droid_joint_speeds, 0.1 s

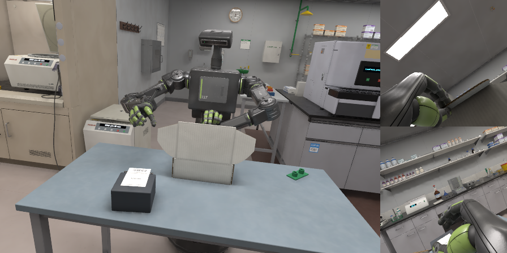R joints 46 51 -45 105 1 -38 123, 645 -220 1065, 71 61 -34, 70 -62 36, 32, tips 15 23 124, 24 70 125, 6 70 125, -9 40 66, -21 39 59. L joints 81 13 -116 94 -47 -104 114, 581 0 1064, 100 1 0, 0 -1 -100, 0, tips 16 -39 124, 23 -54 125, 7 -54 126, -10 -43 56, -22 -41 51. Torso joints 397. Base. Camera 1467 27 1342, -94 -10 -31, -13 99 7

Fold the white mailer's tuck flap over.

[-0.02, -0.01, 0.01, -0.01, -0.03, 0.02, 0.01, 0.66, 0.000, 0.000, 0.000, 0.000, 0.000, 0.000, 0.000, 0.000, 0.000, 0.000, 0.000, 0.000, 0.000, 0.000, 0.000, -0.27, -0.02, 0.08, -0.36, -0.44, 0.08, 0.16, 1.00, 0.001, 0.023, 0.002, 0.000, -0.009, -0.001, 0.001, -0.025, 0.005, 0.000, 0.000, 0.000, 0.000, 0.000, 0.000, 0.010, 0.000, 0.000, 0.00]
